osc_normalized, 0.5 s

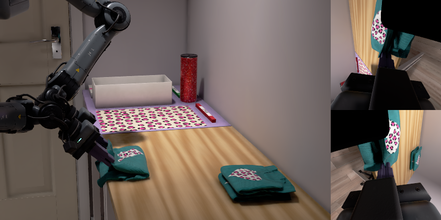R 309 -32 55, 72 12 -68, 67 12 73, 3. L 287 96 55, 73 13 -68, -67 -11 -74, 3. Base. Camera 403 -1373 595, 5 96 -28, 100 -5 1

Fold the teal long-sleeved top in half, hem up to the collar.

[-0.048, -0.008, -0.055, 0.032, -0.193, 0.000, 1.00, -0.054, -0.011, -0.054, 0.030, -0.191, -0.005, 0.95, 0.000, 0.000, 0.000]
